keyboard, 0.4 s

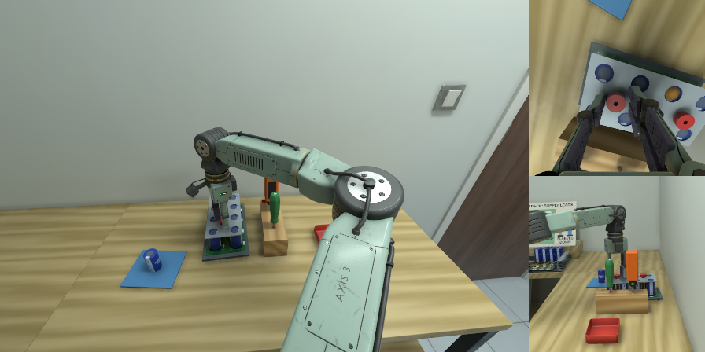R -125 452 493, 0 100 0, -43 0 90, 35. Base. Camera 553, 0 52 85, 100 0 0

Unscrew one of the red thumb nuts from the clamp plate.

> e36 x18
